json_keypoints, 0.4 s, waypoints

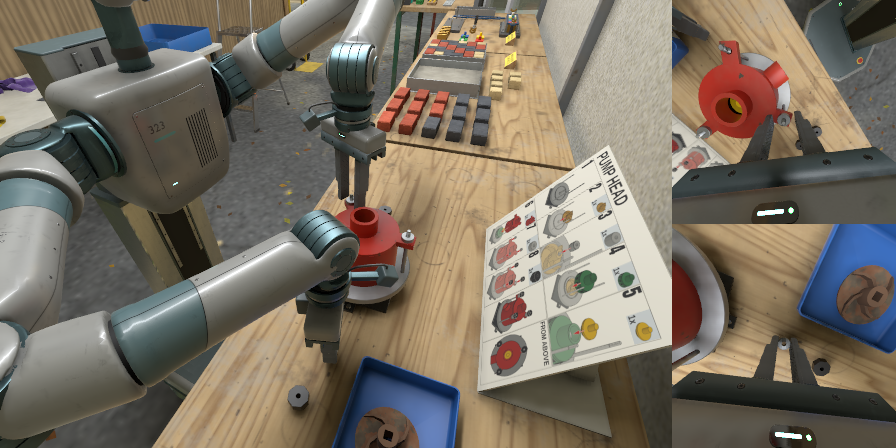R 596 -194 30, 0 0 -100, 36 -93 0, 21. L 510 63 157, 0 0 -100, -93 38 0, 39. Base. Camera 753 -445 586, -36 65 -67, 88 47 -2
{"right": {"points": [595.6, -194.2, 149.9, 588.2, -175.1, 29.9, 603.2, -213.6, 30.0]}, "left": {"points": [510.1, 63.4, 276.9, 482.6, 74.5, 156.9, 537.5, 52.3, 156.9]}, "base": [0.0, 0.0, 0.000]}

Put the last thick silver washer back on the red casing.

{"right": {"points": [582.3, -170.6, 244.5, 578.8, -161.5, 124.5, 586.1, -180.1, 124.6]}, "left": {"points": [510.8, 64.3, 299.8, 483.4, 75.1, 179.8, 538.4, 52.9, 179.9]}, "base": [-0.8, -0.3, 0.000]}
